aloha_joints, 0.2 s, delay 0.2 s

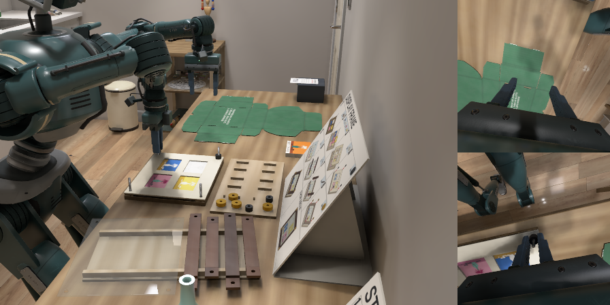R joints 106 -23 -108 94 -75 64 -69, 234 174 43, -1 0 -100, 0 100 0, 17. L joints 140 90 -127 123 -84 101 -57, 327 397 156, 0 0 -100, -100 0 0, 67. Torso joints 327. Base. Camera 660 -1060 588, -16 90 -40, 99 17 0
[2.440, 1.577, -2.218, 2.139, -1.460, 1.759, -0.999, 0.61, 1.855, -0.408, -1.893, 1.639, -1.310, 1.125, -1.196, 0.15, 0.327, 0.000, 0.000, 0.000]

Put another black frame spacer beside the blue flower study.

[2.440, 1.577, -2.217, 2.138, -1.459, 1.760, -0.999, 0.61, 1.827, -0.406, -1.899, 1.639, -1.339, 1.131, -1.187, 0.06, 0.327, 0.000, 0.000, 0.000]
